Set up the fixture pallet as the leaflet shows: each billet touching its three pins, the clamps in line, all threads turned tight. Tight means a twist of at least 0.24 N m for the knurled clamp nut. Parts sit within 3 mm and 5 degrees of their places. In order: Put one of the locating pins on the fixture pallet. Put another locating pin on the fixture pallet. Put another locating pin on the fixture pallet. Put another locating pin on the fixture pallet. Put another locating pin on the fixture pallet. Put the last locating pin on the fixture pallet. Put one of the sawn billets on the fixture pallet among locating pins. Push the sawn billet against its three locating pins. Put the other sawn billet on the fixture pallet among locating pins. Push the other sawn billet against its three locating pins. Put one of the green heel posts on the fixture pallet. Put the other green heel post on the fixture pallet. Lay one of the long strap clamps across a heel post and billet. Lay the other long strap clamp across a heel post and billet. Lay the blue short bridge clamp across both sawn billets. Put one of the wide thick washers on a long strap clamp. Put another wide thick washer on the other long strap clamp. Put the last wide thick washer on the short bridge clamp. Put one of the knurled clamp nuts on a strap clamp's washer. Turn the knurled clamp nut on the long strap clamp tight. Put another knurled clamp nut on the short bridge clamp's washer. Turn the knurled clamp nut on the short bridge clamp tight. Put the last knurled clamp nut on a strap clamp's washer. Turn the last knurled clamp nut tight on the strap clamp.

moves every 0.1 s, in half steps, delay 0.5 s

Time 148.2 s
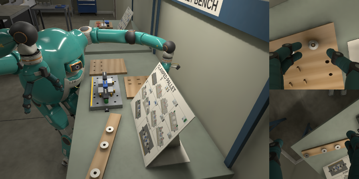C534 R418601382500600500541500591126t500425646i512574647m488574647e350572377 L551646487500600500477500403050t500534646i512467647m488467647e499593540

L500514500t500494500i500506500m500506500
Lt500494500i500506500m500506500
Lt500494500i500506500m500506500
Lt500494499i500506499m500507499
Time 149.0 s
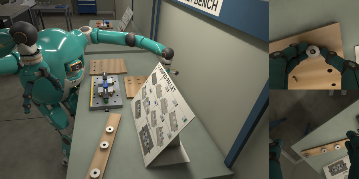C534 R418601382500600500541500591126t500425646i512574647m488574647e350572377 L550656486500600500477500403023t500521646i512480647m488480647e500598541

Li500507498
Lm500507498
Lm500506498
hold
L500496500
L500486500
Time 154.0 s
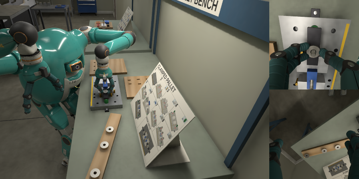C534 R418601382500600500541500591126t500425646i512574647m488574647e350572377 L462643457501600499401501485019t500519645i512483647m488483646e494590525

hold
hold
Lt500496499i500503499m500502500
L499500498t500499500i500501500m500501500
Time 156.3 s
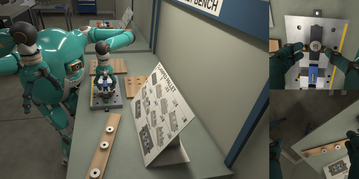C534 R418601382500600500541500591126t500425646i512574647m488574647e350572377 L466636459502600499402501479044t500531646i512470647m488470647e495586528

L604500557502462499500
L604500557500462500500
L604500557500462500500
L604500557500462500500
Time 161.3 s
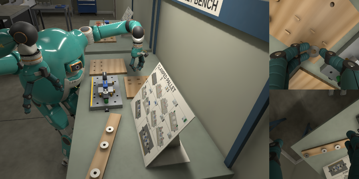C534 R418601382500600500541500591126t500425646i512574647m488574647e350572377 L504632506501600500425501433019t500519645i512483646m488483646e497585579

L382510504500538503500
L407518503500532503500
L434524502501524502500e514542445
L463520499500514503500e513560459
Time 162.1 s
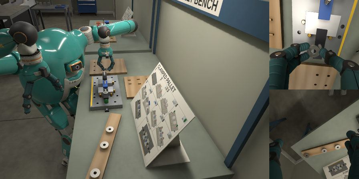C534 R418601382500600500541500591126t500425646i512574647m488574647e350572377 L455636508501600500402501483019t500519645i512483646m488483646e500585567

hold
L500504500503502500500e503528487
L500508503503502497500e504572471
L500510503502500499500e501602463
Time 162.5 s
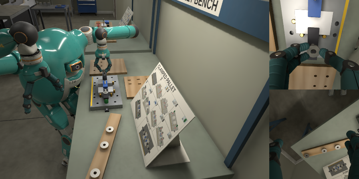C534 R418601382500600500541500591126t500425646i512574647m488574647e350572377 L454637508500600499401500485019t500519645i512483646m488483646e501591565

L501512502e495596468
L501510502e491574474
L500510500e492546484
L500508500500498500500e496522495
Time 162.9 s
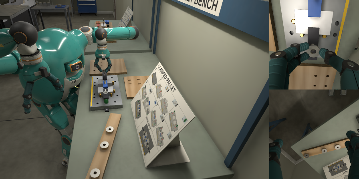C534 R418601382500600500541500591126t500425646i512574647m488574647e350571377 L454638508500600501401500486019t500518645i512482647m488483647e501593564

L501504502
hold
L500500500
hold
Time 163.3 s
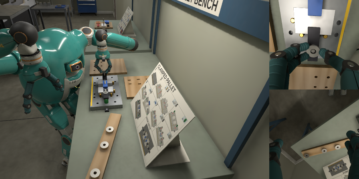C534 R418601382500600500541500591126t500425646i512574647m488574647e350572377 L454640509501600500401501485019t500518645i512482647m488483647e500612558

hold
hold
L502502499
L502506499
L500506500
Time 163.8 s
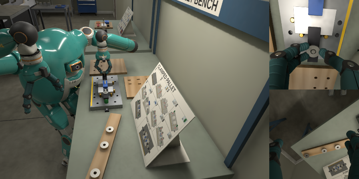C534 R418601382500600500541500591126t500425646i512574647m488574647e350572377 L454641509500600500401501484019t500518645i512482647m488483647e500615557

L501506502501498502500
hold
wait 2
L500494500
L500486500e504476502
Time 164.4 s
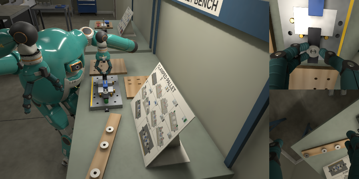C534 R418601382500600500541500591126t500425646i512574647m488574647e350572377 L454642508501600500401501484019t500518645i512482647m488483647e500616558

L500480500e507464505
L500482500e505466506
L500490500
hold
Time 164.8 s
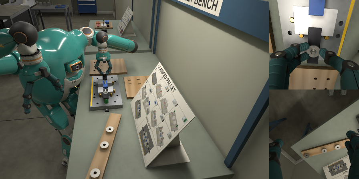C534 R418601382500600500541500591126t500425646i512574647m488574647e350572377 L454642509500600501401500483019t500519645i512483647m488483647e499616558

hold
hold
hold
L499500498499500498500e498512491
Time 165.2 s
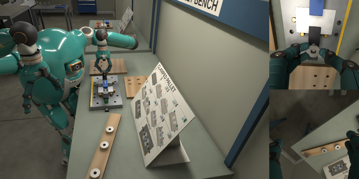C534 R418601382500600500541500591126t500425646i512574647m488574647e350572377 L454638509500600501401500483019t500519645i512483647m488483647e500610559

L499502498497500497500e497524484
Le498520491
L500502500
hold
hold
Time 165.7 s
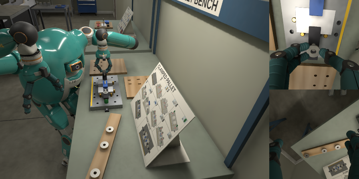C534 R418601382500600500541500591126t500425646i512574647m488574647e350571377 L454638508500600501401500483019t500519645i512483647m488483647e500610558

hold
L500498500
L500496500e504482505
Le502482506
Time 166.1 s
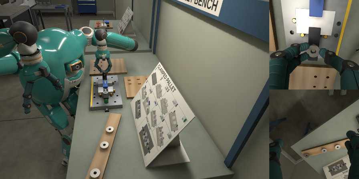C534 R418601382500600500541500591126t500425646i512574647m488574647e350572377 L454639508501600500401501483019t500519645i512483647m488483647e500613557

hold
hold
hold
hold
Le499506496
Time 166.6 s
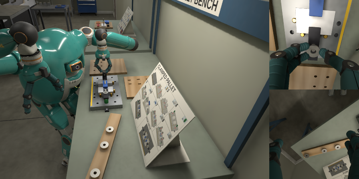C534 R418601382500600500541500591126t500425646i512574647m488574647e350572377 L454638508501600500401501483019t500519645i512483647m488483647e500612557

L501502502
Le497512497
hold
hold
hold
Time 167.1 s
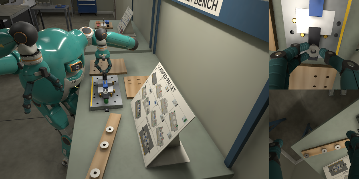C534 R418601382500600500541500591126t500425646i512574647m488574647e350572377 L454638508501600500401501483019t500519645i512483647m488483647e500611558

hold
L500498500e502484506
hold
hold
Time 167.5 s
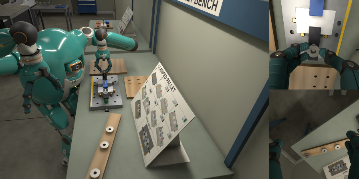C534 R418601382500600500541500591126t500425646i512574647m488574647e350572377 L454638509501600500401501483019t500519645i512483647m488483647e500613557

hold
hold
hold
L502502499499498498500e498512494
Le496516493
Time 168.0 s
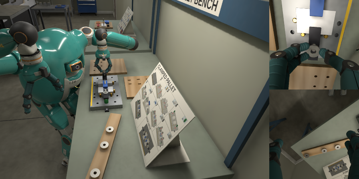C534 R418601382500600500541500591126t500425646i512574647m488574647e350572377 L454638509501600500401501483019t500519645i512483647m488483647e500611558

hold
L500500500
hold
hold
hold
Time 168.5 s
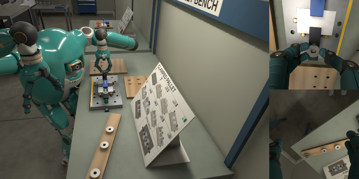C534 R418601382500600500541500591126t500425646i512574647m488574647e350572377 L454639508502600499402502483019t500519645i512483647m488483647e500612558

L500498500e501492502
Le502484506
L500498500
hold
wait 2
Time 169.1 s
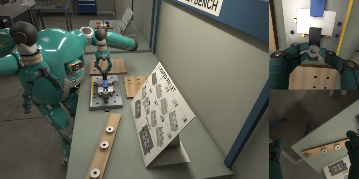C534 R418601382500600500541500591126t500425646i512574647m488574647e350572377 L454639508502600499402502483019t500519645i512483647m488483647e500613557

hold
L501502502e499514498
L501502502500500503500e497520500
hold
L500500500500500500500
hold
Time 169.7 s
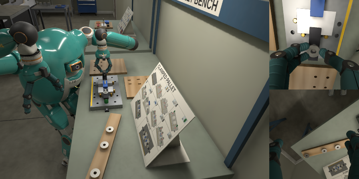C534 R418601382500600500541500591126t500425646i512574647m488574647e350571377 L454638508502600499402502483019t500519645i512483647m488483647e500611558

hold
L500498500
L500496500e502484506
Le504482507
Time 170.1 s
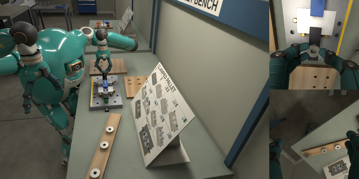C534 R418601382500600500541500591126t500425646i512574647m488574647e350572377 L455639509501600499402500482019t500519645i512483647m488483647e500613558

hold
hold
hold
hold
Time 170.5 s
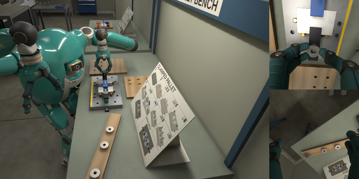C534 R418601382500600500541500591126t500425646i512574647m488574647e350572377 L455638509501600499402501483019t500519645i512483647m488483647e500613558

Le499508496
L500500500500498500500e496514493
Le498512494
hold
hold
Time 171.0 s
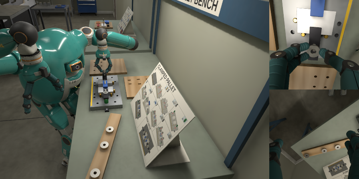C534 R418601382500600500541500591126t500425646i512574647m488574647e350572377 L455638509501600499402501483019t500519645i512483647m488483647e500611559

hold
hold
hold
L499500498 B500500501
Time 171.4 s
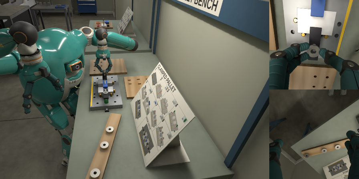C534 R418601382500600500541500591126t500425646i512574647m488574647e350572377 L455638509501600499402501482019t500519645i512483647m488483647e500613558

L501500494500502500500 B499500504
L503500487500504500500 B499501509
L502500483500506500500 B498501513
L502500480500506500500 B498501516
L502500476500508500500 B497501518
L502500473500508500500 B497501520
L503500473500508500500 B497502521
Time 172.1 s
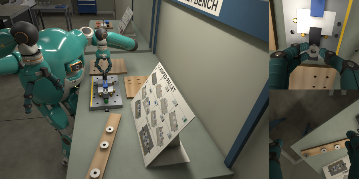C534 R419601382500600500540500592126t500425646i512574647m488574647e350572377 L455638508501600499402501482019t500519645i512483647m488483647e500613558

L503500473499508498500e500494480 B497502520
L503500476499508498500e500492483 B497501518
L502500482500506500500 B498501515
L500500486500504500500 B499501511
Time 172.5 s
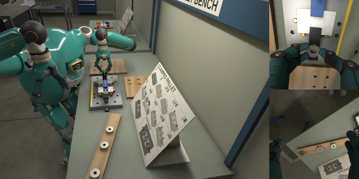C534 R424601385500600500536500593126t500425646i512574647m488574647e356572377 L455638508501600499402501482019t500519645i512483647m488483647e497613560

L502500492 B499500506
hold
hold
hold
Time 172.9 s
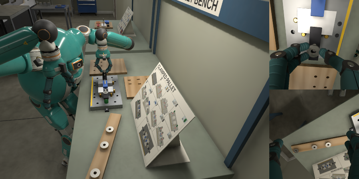C534 R431601389500600499530501595126t500425646i512574647m488574647e363571377 L454638509501600499402501482019t500519645i512483647m488483647e493612563

hold
hold
L500502500
L498504501498500501500e502492511
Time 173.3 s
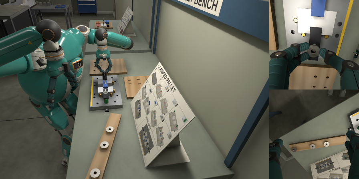C534 R432601390500600500529500596126t500425646i512574647m488574647e365571377 L454638508502600499402501482019t500519645i512483647m488483647e492612564

L498508501e502486515
L498508501e503484512
L500508500e502486511
L500510500e502488511
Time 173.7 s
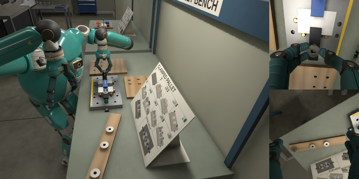C534 R432601390500600500529500596126t500425646i512574647m488574647e365571377 L455638508502600499402501482019t500519645i512483647m488483647e492613564

L500510500e501488509
L500510500e501488509
L500508500e501488509
L500510500e501488509
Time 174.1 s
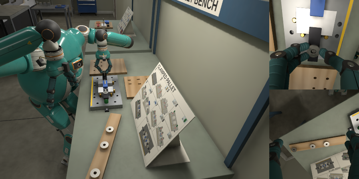C534 R432601390500600500529500596126t500425646i512574647m488574647e365571377 L454640509501600499402501482019t500519645i512483647m488483647e492610566

L502510499e501488509
L502510499e500488507
Le500492504
hold
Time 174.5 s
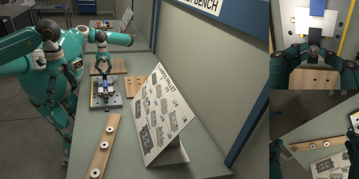C534 R432601390500600500529500596126t500425646i512574647m488574647e365571377 L454642509501600499402501482019t500519645i512483647m488483647e492607569

hold
hold
L500502500t500495498i500503499m500503499
Lt500499500i500501500m500501500e500490504
